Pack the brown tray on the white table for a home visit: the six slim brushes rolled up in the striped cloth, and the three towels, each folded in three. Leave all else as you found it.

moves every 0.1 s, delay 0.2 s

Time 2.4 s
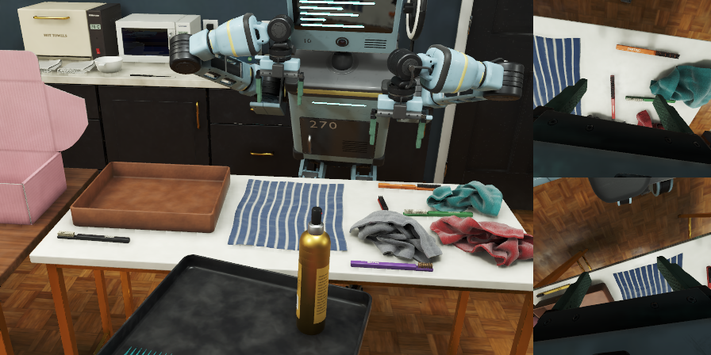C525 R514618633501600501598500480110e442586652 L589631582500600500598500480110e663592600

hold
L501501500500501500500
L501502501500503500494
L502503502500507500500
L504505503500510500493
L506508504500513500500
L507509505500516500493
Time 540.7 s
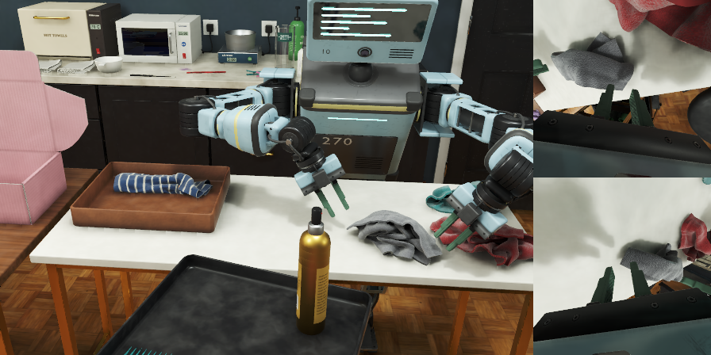C525 R549657533550585484587451507027e457613586 L599654497453585522558549435027e655614556

R502509499503515490500 L498511498508490504500
R504512499503515490500 L496513498509491503500
R505513498504514490500 L494515498509492503500
R505513498503512491500 L494515499508493503500
R504510498502510492500 L496513499507495502500
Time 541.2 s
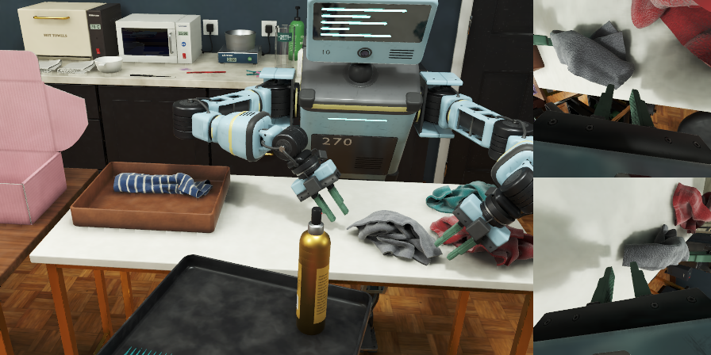C525 R549661533557577472575437480027e453617590 L598659496443578524566561456027e655618555

R503507499502507494500 L497508499505496501500
R501505499501505496500 L498505500503497501500
L499503500
hold
R500500500500500500500
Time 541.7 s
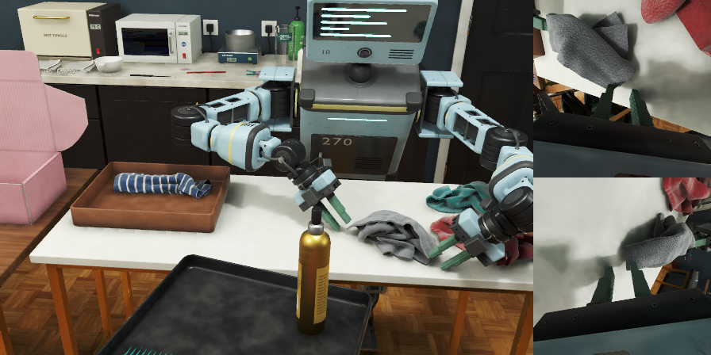C525 R551666532561571465562429465027e451622591 L596665495438573528567568470027e651623555

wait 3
R502500499 L499500500
R503500498 L497500501
R505500497 L495500502
R506499497500500500504 L493500503500500500504
R508499496 L491499504
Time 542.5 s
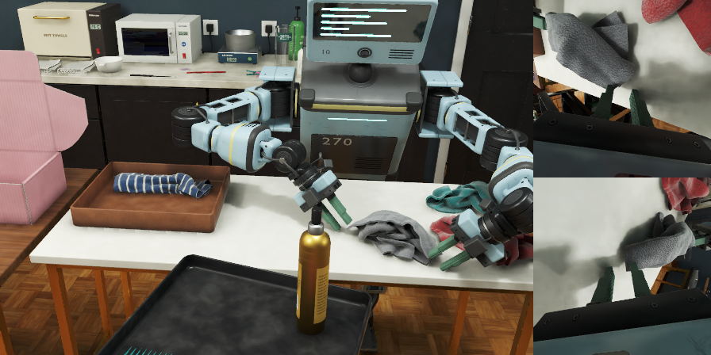C525 R552666532561571465561429465027e452622591 L596665495438573528567568470027e651623555

R510499495500500500503 L490499504
R510499495e509496492 L490499504
R509499496 L491498504
R508498496 L493497503
R507499497 L494498502
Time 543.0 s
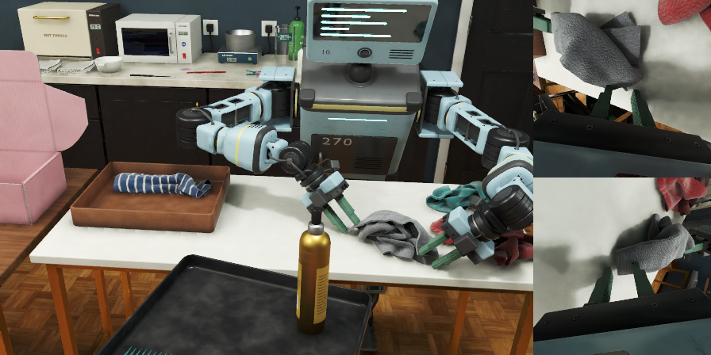C525 R556666530561571465561429465033e455621587 L591665498438573528567568470031e652623555

R504500498 L496499501
R502500499 L497499501
hold
hold
hold
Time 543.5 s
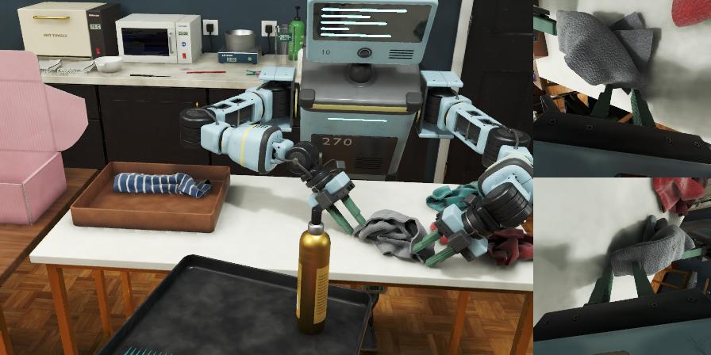C525 R559665528561571465561429465033e458621585 L588664499438573528567568470031e652623555

R501502499504500507500 L501499500
R502504499508500513497 L503499499500500499500
R502504499509500516500 L506498498499500498500
R500504500509500517500 L507498498499500498500
R499504501509500517497 L509496497498500497500
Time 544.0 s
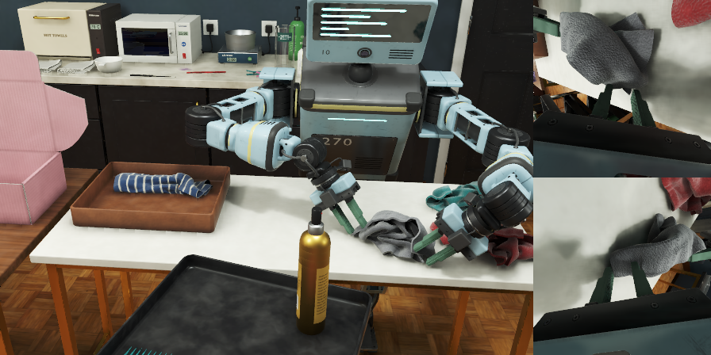C525 R560666528552580470569440460030e462618582 L589663498439574527568567470031e652623555

R500505501509501516495e530483486 L510496496498500495500
R499505500509501515500e529484488 L509495497498499493500
R498505500508500515496 L506495499497499492500
R497506501508500514500 L504494500496499490500
R498505502507500512495 L502493500495498487500e502481502
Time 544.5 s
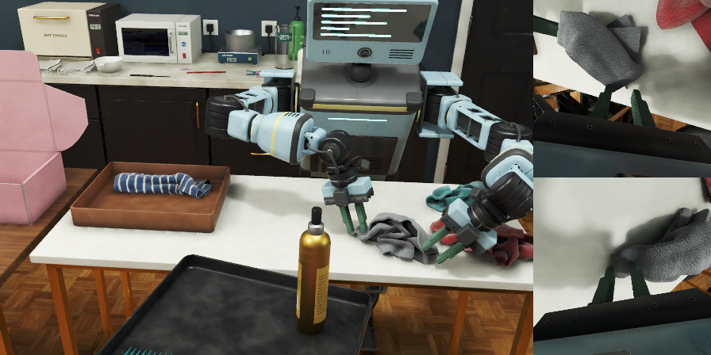C525 R559668528526595485583470452021e476609574 L593661497445580524574560468031e653620555

R497504502506500510500 L500492501494497485500e500479501
R496505502504500508495 L498492502494497485500e498479502
R496505502 L498494502495498487500
R496505502501500502496 L498494501496498489500
R496505501 L499496501497499492500
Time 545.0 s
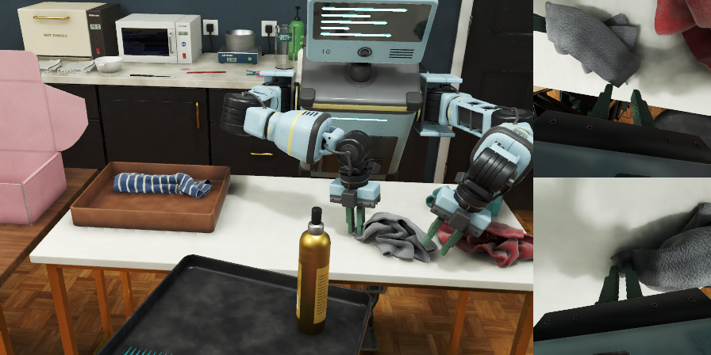C525 R558669529508600495586490450012e487606571 L594657498466593513587536467031e654610556

R496505501501500500497 L500496500498499495500
R497505501
R497505501
hold
hold
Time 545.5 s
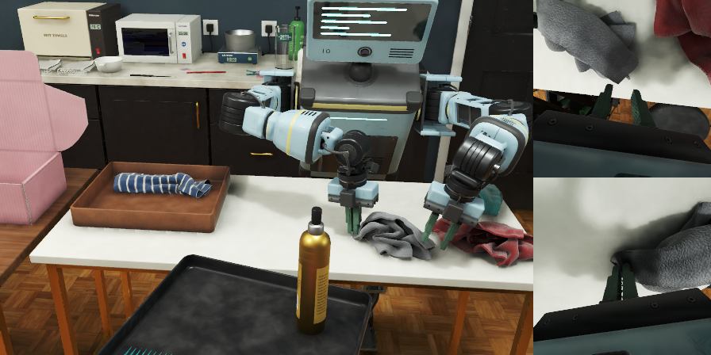C525 R557669529508600496586491450004e487606571 L594655498476597509591526467031e652606556

R498505501500500501500
hold
R499505500
hold
L500501500500500500503
L500501500501500502500
R499504500 L500502500501500504504
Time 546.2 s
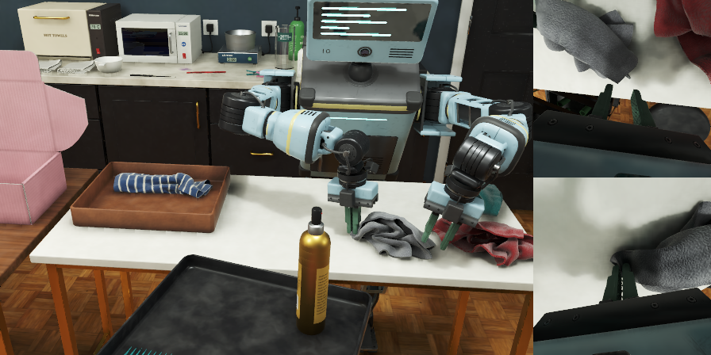C525 R557669530508600495586491450004e486606571 L594655498476597509591526467031e652606556

L501503501502500507500
R499503500 L502503502504500510505
L503504502505500513500
R499502500 L503505502505500515505
L503506503505500516500
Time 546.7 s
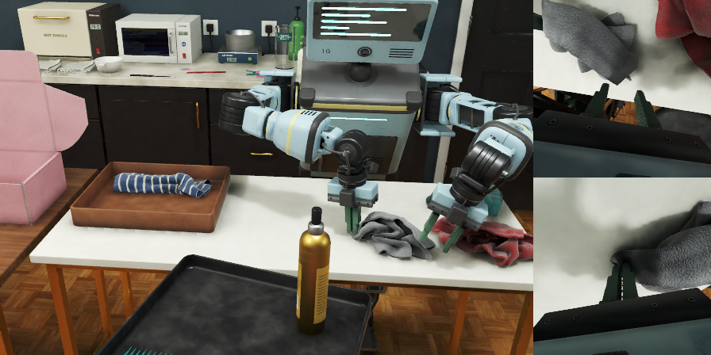C525 R557668530508600495586491450004e486606571 L594656499466593512588536468043e655609556

R499501500 L502505503506500516504
L500505503506500516500
R500501500 L498506503505500516500
R500501500 L496506503505500514500e505514502
L493504503504500511500
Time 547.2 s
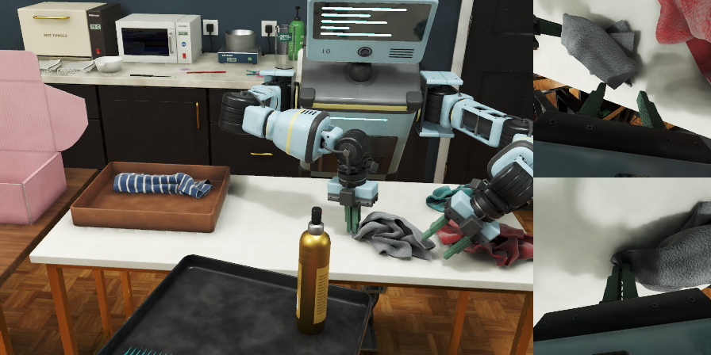C525 R557668530507600496586491450004e486605571 L595659500441578521573563473052e662619558

L491502503502500507500
L490501503501500504500
R500501500 L490502503501500502500
L490501504
L491500503
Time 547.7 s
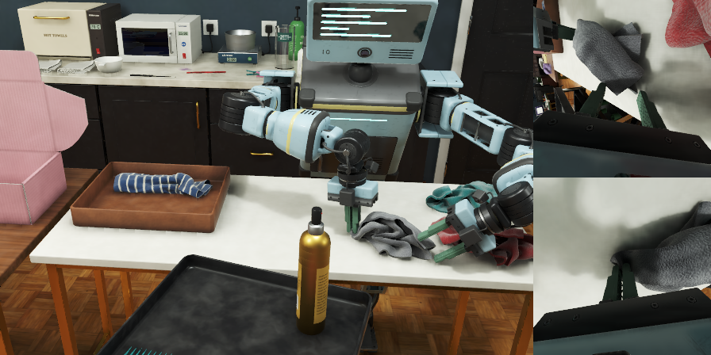C525 R557668530507600496586491450004e486606571 L592661502428565525561576478052e663624558

L493499502
L494500501
L496500501
hold
hold
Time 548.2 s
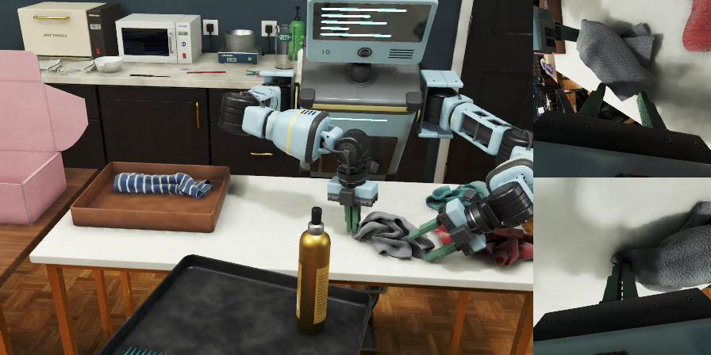C525 R557668530508600496586491450004e486606571 L587661503428564526560577478052e663625558

hold
L499501498
L497502496500500500494
L496503497
L496504499
L497504500500500500494
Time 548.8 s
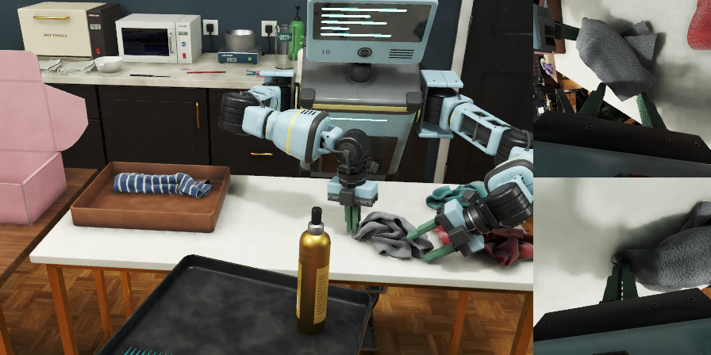C525 R557668530508600496586491450004e486606571 L586661503428564526560577478050e661625557

L497504501
L498505501500500500494
L498505501
L499503500500500500494
L499502500
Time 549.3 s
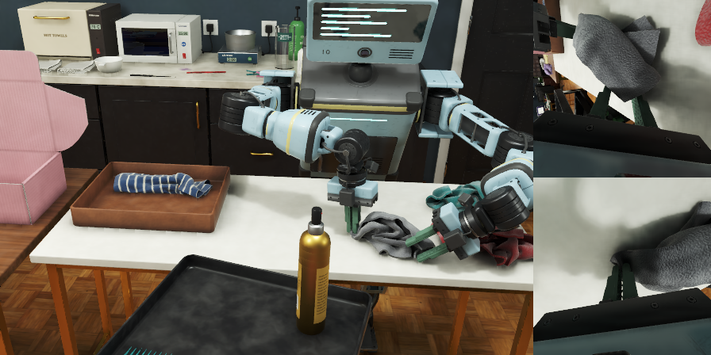C525 R557668530508600496586491450004e486606571 L585663503428564526560577478034e660626557

L499502500500500500494
L500501500
L500500500500500500494
hold
L500500500500500500497
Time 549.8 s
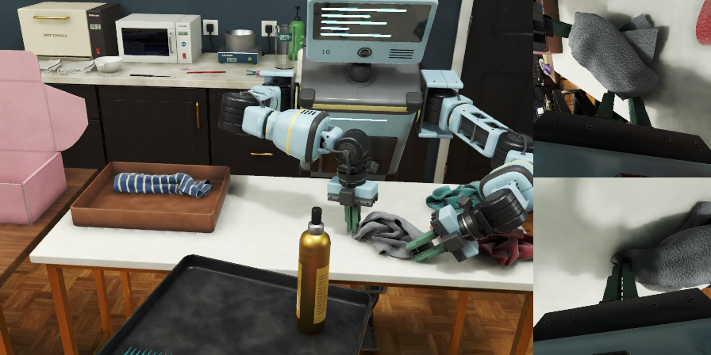C525 R557668530508600496586491450004e486606571 L584664503428564526560577478022e660627557

hold
hold
L500500500500500500496
hold
L500500499500500500497
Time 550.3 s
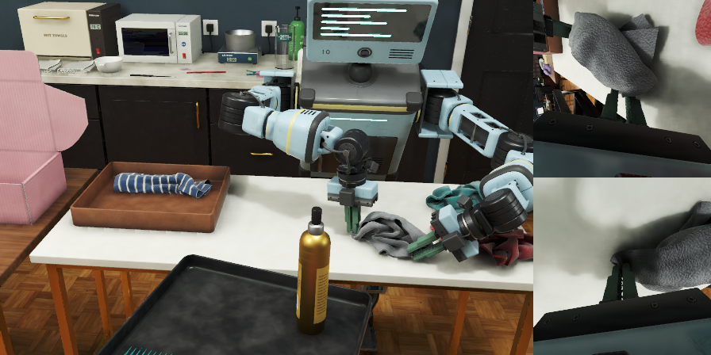C525 R557668530508600496586491450004e486606571 L584664503428564526560577478013e660627557

hold
L500500500500500500505
L500500500500500500497
L500500500500500500497
L500500500500500500497
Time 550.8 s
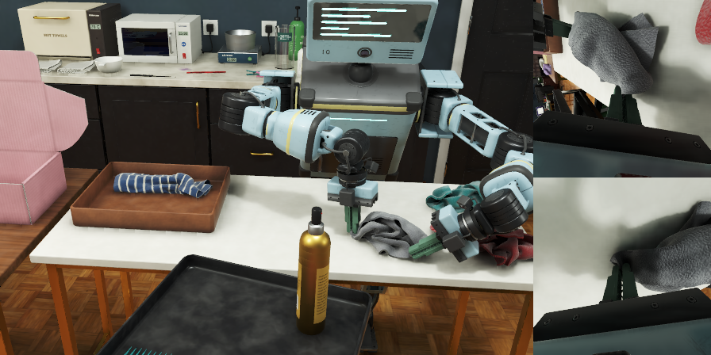C525 R557668530508600496586491450004e486606571 L584664503428564526560577478005e660627557

hold
L500500500
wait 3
R499498500499499499500 L500498501499501501500
R498495501498497498500 L501495502498501501500
R496491502497493496500 L501490503497502502500
R495486502495491495500 L502486505496504503500
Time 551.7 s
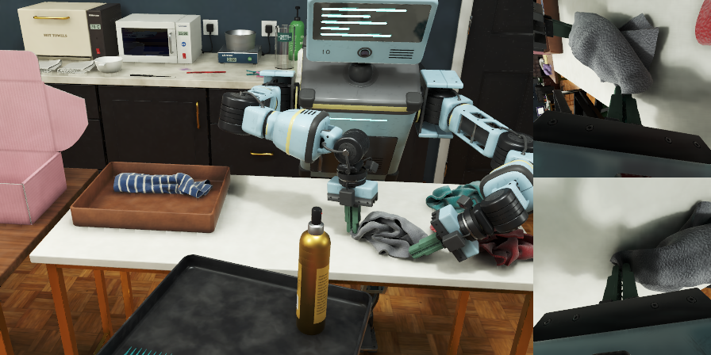C525 R557668530508600495587491451004e486606571 L584664503428564526560577477003e660627557

R495482503494488494500 L502483507494505504500
R494479504493486493500 L503480507493505505500e513492504
R493478504493486492500 L503479507493505505500
R493478504493486492500 L503479508493506505500
R494479504493485492500e477499513 L502479508493506506500
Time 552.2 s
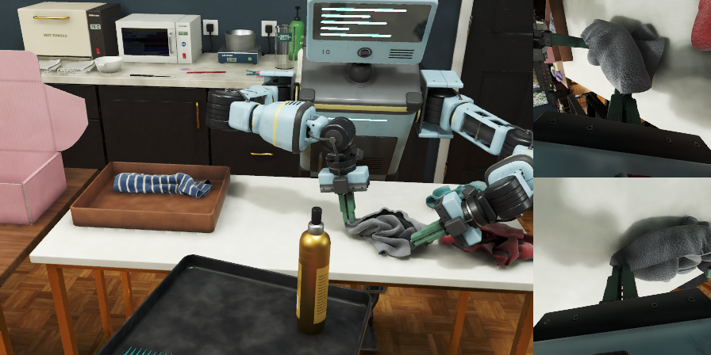C525 R554660531519597488593478469004e476604575 L586656506426562525553578467003e665625559

R493479504492485492500 L503479508493505506500
R493477504492486492500 L502479509493505505500
R492477504491486493500 L502479509492505505500
R492477504491486494500 L502478509491506505500
R492478505490487494500 L502478509490505505500
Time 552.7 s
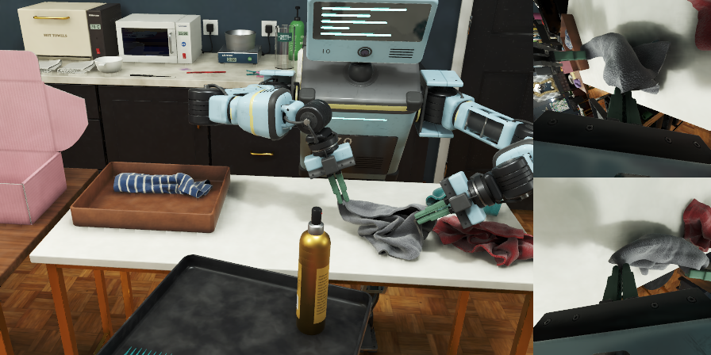C525 R550648533537591482592462498004e464605583 L587645510422558524542577452003e672622561

R492477504490487494500 L501478510490505505500
R492477505490487494500 L501478510490505506500e511494506
R492476504489486494500 L501478510490505506500
R492476505489486494500e486502513 L501478509490505505500
R491476505490487495500e487501512 L501478510490505505500
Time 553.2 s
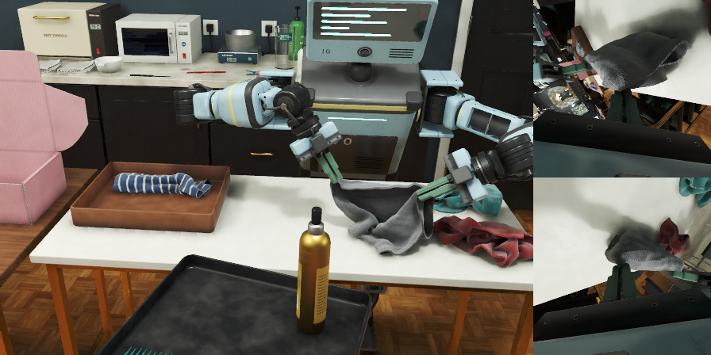C525 R546636536552582477584454528004e454607590 L588633516419554522529570435003e677620564

R491476505490487495500e489503511 L501478510490505505500
R491476505489487494500e491504510 L501478510490505505500
R491475505489487494500 L501476510490505505500
R490475505489487495500 L501476510490504505500
R490475505488488495500 L501475510489504505500
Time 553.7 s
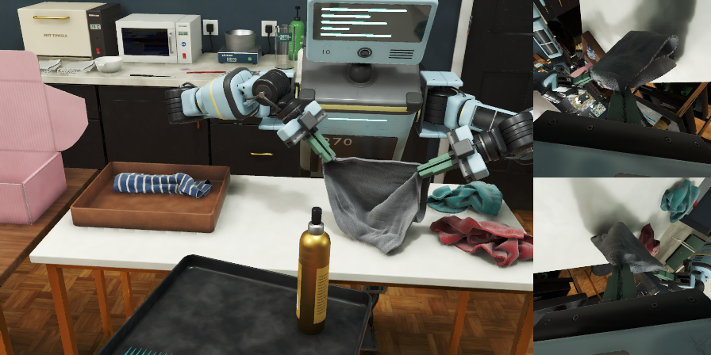C525 R541622538566571476569455557004e448609596 L588621521415550519516559421003e682618567

R489473506487489495500 L501472510488505505500
R488471507487490496500 L500471510487505505500
R488470507486490496500 L500470510487505505500e503491503
R488469506486490495500 L500469511487504506500e505490504
R488469506486491495500e495500507 L499468511486504506500
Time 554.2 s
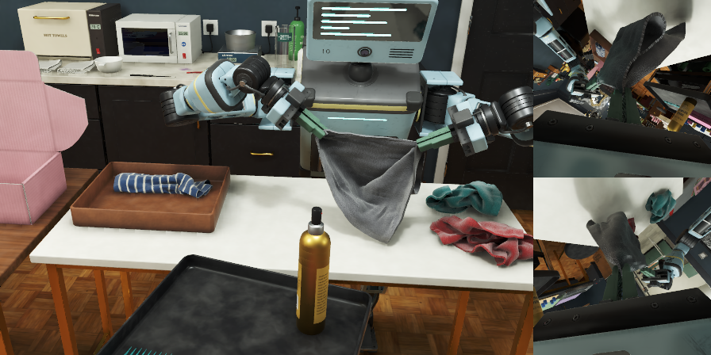C525 R537608541578558477550465579004e444611601 L587607527412545516504541409002e684616569

R488469507486491495500 L499469510486504505500
R487467507485491495500 L500467511486505505500
R486471507486492496500 L500471510487505505500
R487473506488493496500 L501473508488504504500
R488477505490494497500 L503476507490503503500
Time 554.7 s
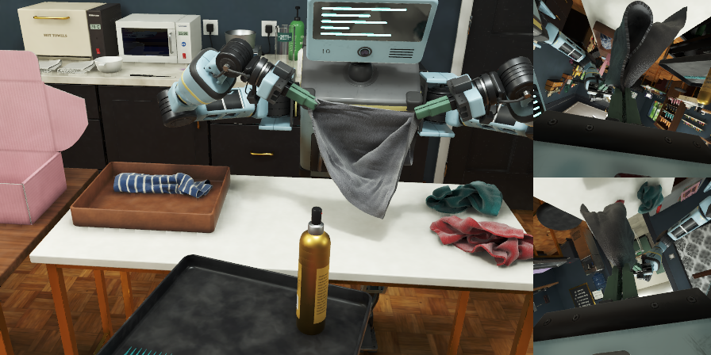C525 R532591545587543478531484594004e442612603 L585590534408538513494517402002e685611570

R490483504492495498500 L504483505493502502500
R491488502495497499500 L505489502495502501500
R492494500
hold
R493499500500501500500 L507500498500500499500
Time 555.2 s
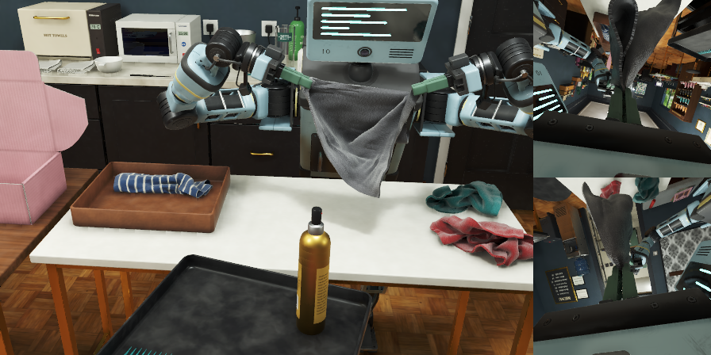C525 R529581547592534481520499598004e442613602 L584580538406533511488501401002e683609569

Re496497506
R493500499500501501500
hold
hold
hold
